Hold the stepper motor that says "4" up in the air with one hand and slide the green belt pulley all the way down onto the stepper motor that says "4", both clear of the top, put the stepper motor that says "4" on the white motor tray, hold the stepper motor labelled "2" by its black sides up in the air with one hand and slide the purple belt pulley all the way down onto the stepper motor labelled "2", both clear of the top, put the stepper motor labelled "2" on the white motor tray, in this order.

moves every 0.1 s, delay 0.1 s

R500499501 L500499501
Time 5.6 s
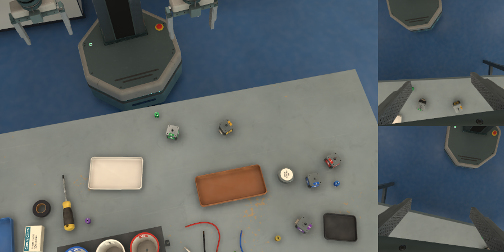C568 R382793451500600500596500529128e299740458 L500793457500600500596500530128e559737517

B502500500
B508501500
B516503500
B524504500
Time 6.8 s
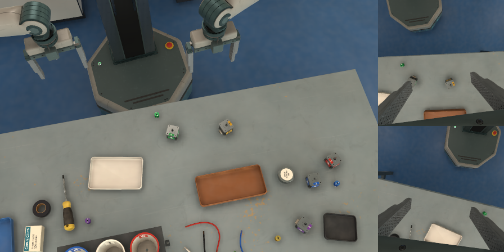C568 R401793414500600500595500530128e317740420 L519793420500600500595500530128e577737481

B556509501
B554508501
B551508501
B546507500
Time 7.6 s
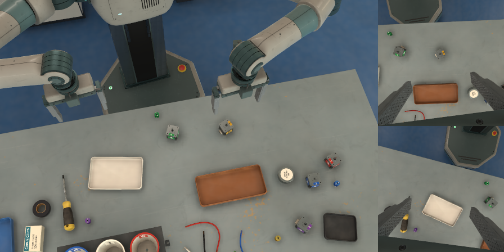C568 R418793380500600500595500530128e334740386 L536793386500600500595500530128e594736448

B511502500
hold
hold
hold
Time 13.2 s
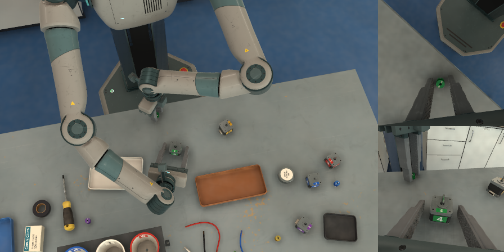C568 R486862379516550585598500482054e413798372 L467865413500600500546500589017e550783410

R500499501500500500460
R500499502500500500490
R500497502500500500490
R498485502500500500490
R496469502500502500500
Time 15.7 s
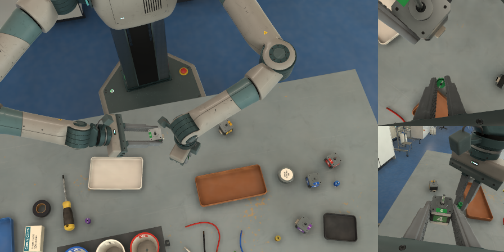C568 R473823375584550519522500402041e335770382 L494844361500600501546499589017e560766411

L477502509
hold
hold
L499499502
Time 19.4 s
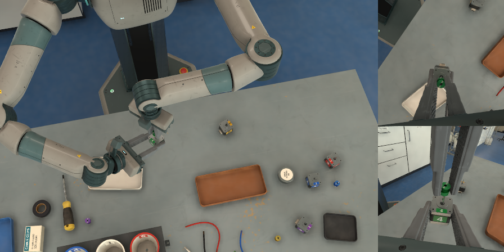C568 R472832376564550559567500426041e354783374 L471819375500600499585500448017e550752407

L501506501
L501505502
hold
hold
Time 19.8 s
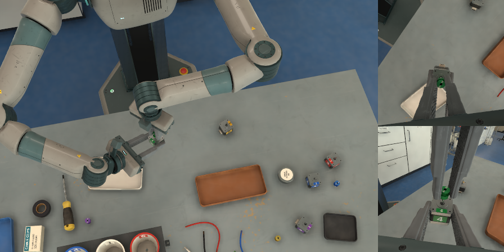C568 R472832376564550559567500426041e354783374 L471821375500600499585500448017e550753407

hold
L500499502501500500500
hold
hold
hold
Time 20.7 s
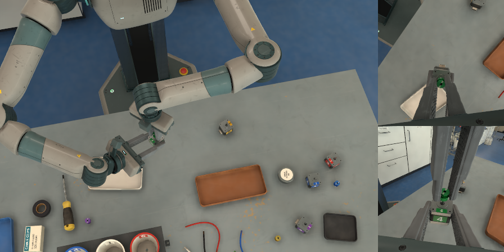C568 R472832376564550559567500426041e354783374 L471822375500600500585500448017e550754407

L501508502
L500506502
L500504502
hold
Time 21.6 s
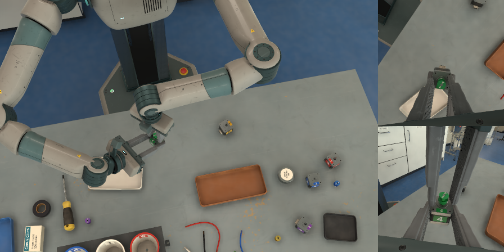C568 R473832376564550558567500426041e354783374 L471825375500600500585500447030e550756407

L500497501
R500499502 L500485502
R498499501 L502471501499499501500
R490501498500501500500e495498501 L511461495497495502500e511476506
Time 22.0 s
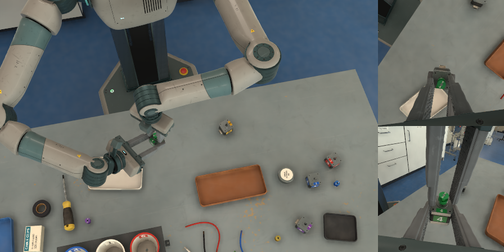C568 R472832376564550559567500426041e354783374 L471822375500600500585500447030e550754407

R480504493500502500500 L523461489495490503500
R466508487500504500500 L540476478491482504500
R454512482500506500500 L555494469488476505500
R444515478500507500500 L567509462486472505500
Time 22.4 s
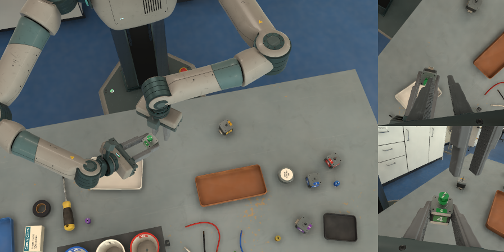C568 R464834372566550556565500424041e348783377 L481813369497600491592500461030e559749411

R440516476500508500500e462499523 L573516459484471505500
R438516475500508500500 L575518459483470504500
R437516476500508500500 L575519460483470502500
R437517475500508500500 L576519460483470501500
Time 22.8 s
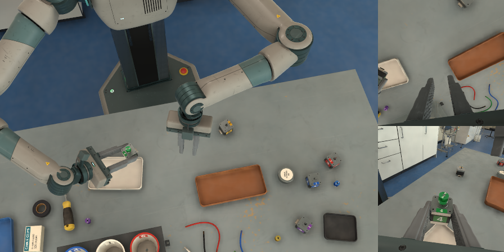C568 R445840364571550550558500418041e335783385 L504818356498596474600500493030e576754421

R440519477500508500500 L577519459483471499500
R449525480500507500500 L578520459483471498500
R461530485500505500500 L578520459483472496500
R476534491 L579521461484472495500
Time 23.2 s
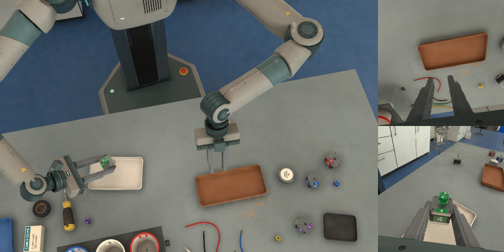C568 R427847357575549544551500414041e328785391 L528825343510590458597500524030e584760428

R488535496 L580521461485472494500
R496529500e509512497 L579522462485473493500
R499522501 L579522463486474492500
R500515501 L579523464487475491500
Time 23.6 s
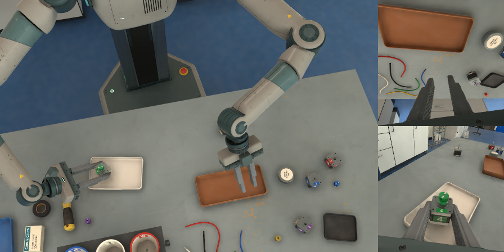C568 R424858356575549544550500414041e330789391 L553832330530582451586500552030e585766430

R500510501 L578524464488475491500
L577525465489476491500
L574526466490478491500
L563522472492482492500
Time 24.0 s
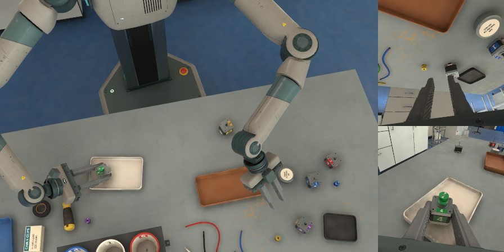C568 R424861355575549544550500414041e331790391 L577841319550573453569500572030e580773426

R501499502 L550517479494486493500
L530510488496491495500
L515504494
hold
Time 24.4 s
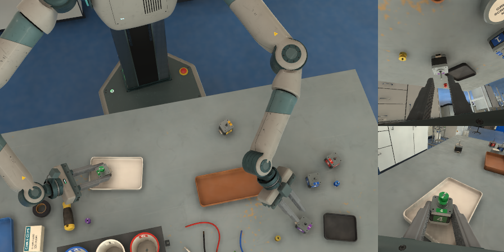C568 R424861355575549544550500414041e331790391 L590845313560567457559500581030e574778422

hold
L500499501
hold
R501500501500500500525 L500499501500500500540
L500499501500500500540
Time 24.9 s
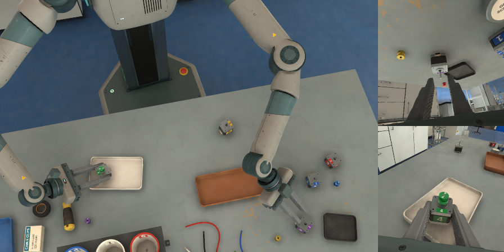C568 R424861356575549544550500414047e331790391 L590845313560567456559500581030e574778422

L500499502500500500540
L501499502500500500512
hold
hold
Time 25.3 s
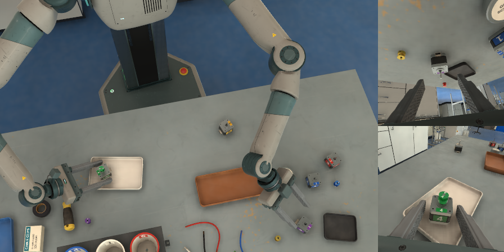C568 R424861356575549544550500414066e331790391 L590845313560567456559500581072e574778422

R498492500
R493480498
R488465494
R484453492
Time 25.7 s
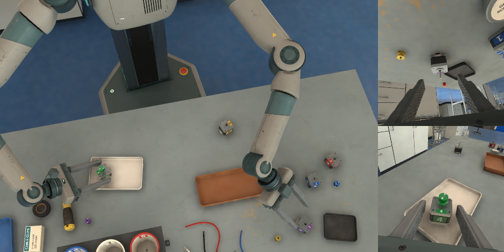C568 R423857355575549544550500414066e329788391 L590845313560567457559500581072e574778422

R483453485497500505500
R484460476494500511500
R486478465489500521500 L500499501
R489497454484500530500e521467475
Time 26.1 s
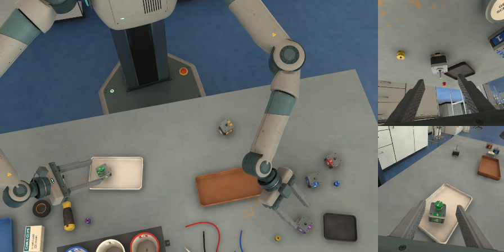C568 R417844348570558541550500413066e327780390 L590845313560567457559500581072e574778422

R492512446479500537500
R492518440477500540500
R492520438476500541500
R491518438476500542500
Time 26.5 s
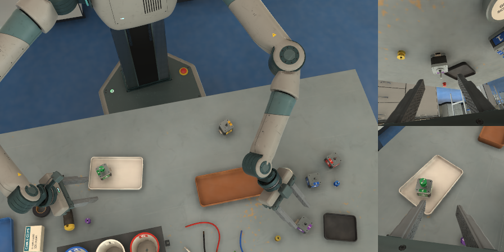C568 R415849330540588524550501413066e337770381 L590845313560567457559500581072e574778422

R492515444477500538500
R493511453480500532500
R495507467485500523500
R497503481
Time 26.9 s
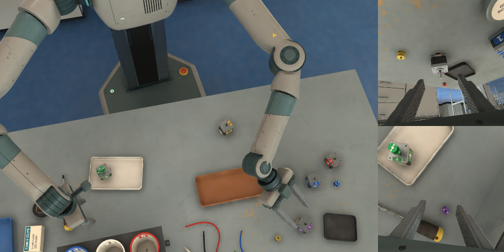C568 R413854314506600504550500413066e352765373 L590845313560567457559500581072e574778422

hold
hold
hold
hold
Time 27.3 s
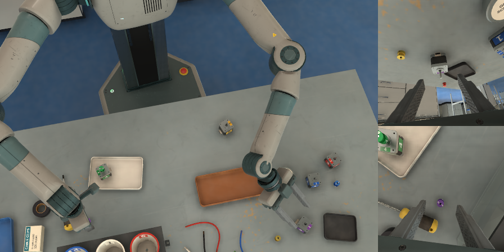C568 R412854312500600500550500413066e354764371 L590845313560567457559500581072e574778422

R499507501500500501466 L506512497499501500500
R498516501 L512525492
R497524501 L517538489
R498526500e507512499 L518541487500501500500
R498523500 L516536489
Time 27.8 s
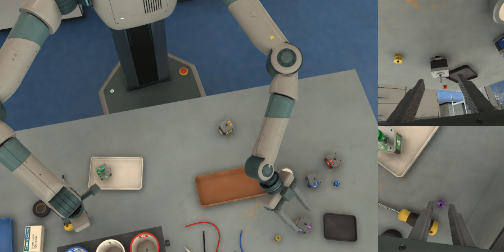C568 R412859312499600500550501413032e355767371 L594853310560567456559500581072e569783420

R499518501 L512528492
R500511502 L507517496499501500500
R500506502
R500501501
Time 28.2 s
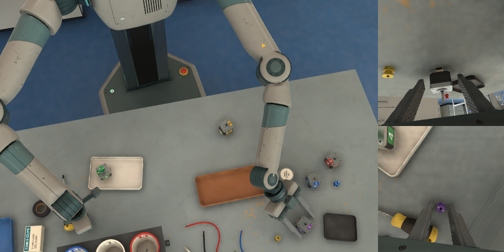C568 R411865312499600500550501413032e356769371 L598862307560567455560500580072e564788418

hold
hold
L501499502
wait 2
L501499503
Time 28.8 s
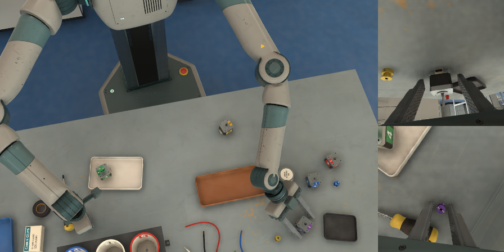C568 R411866312499600500550500413032e356770371 L598863307559567455560500580072e564788418

hold
hold
hold
hold
R500499501500500500468 L500498502500500500460
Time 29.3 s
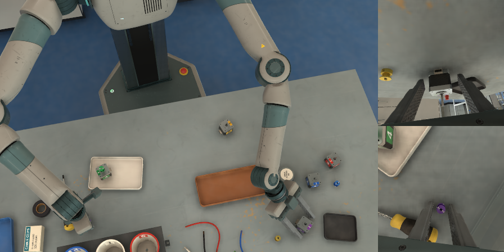C568 R411866312500600500550500413032e356769371 L598863307559567455560500580072e564788418

L500498502500500500460
L500498502500500500460
L500499501500500500460
hold
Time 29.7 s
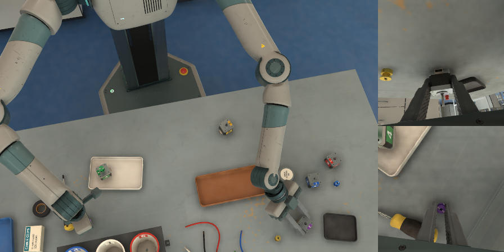C568 R411866312500600500550500413016e356770371 L598863307560567455560500580041e564788418

hold
R501491502 L499491502
R503477503 L498477503
R509461507 L492460506500502500500
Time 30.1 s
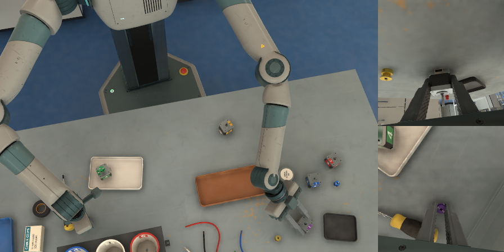C568 R411864312500600500550500413016e356769371 L598861307560567455560500580041e565787418

R517448513500501500500 L482446509500506501500
R530449522500502500500 L467444515500513501500
R545458532500503500500 L450452520500521500500
R557472540500504500500e523485490 L436464526500527500500
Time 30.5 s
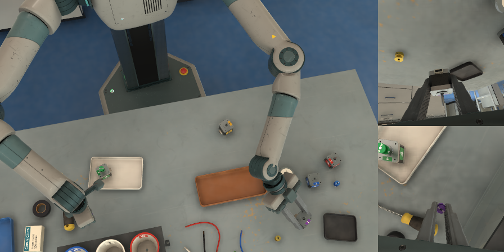C568 R419849317500600500548500412016e355761371 L589845311554567449569500573041e577777424

R566483545500505500500e531490488 L426475529500532500500
R570490548500506500500e538493486 L420481532500535500500
R572493550501506500500e543497486 L417484534500537500500
R570494548501506499500e546499486 L414484535500537501500
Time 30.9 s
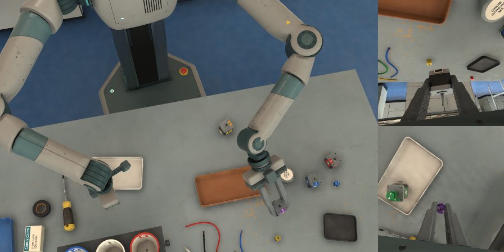C568 R440845331499600499543500410016e365758367 L566839319533567433590500544041e588771434

R565496544501505499500e547500488 L414483535500537501500
R558499537 L413484536501537501500
R548502529 L413484537501538500500
R536502520500501500500 L413484538500538500500
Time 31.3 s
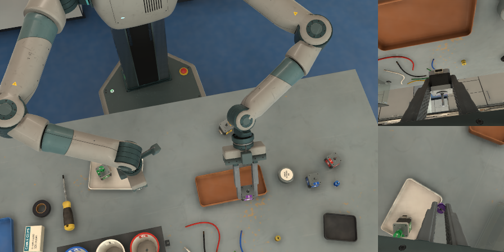C568 R459844344499600500539500408016e379758364 L539834330504567426600500506041e593767439

R521501512 L413484538500538500500
R510500506 L413484539500537500500
L412483540500537500500
L413483541500537501500
